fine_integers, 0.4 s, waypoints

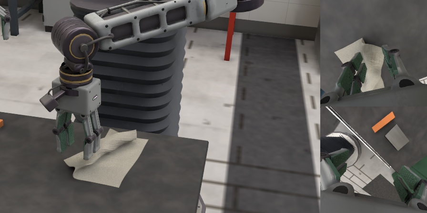R 487 -269 187, 0 0 -100, 47 -88 0, 112. L 663 27 52, -1 1 -100, -22 -98 -1, 49. Camera 1568 322 650, -87 -12 -47, -17 98 6
48718,-26895,18713,-30454,-7621,41,11189,66294,2750,5245,-31091,3432,119,4943

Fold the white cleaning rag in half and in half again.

48681,-26844,18735,-30456,-7623,42,11194,65937,1619,4205,-31100,2334,-2,3641
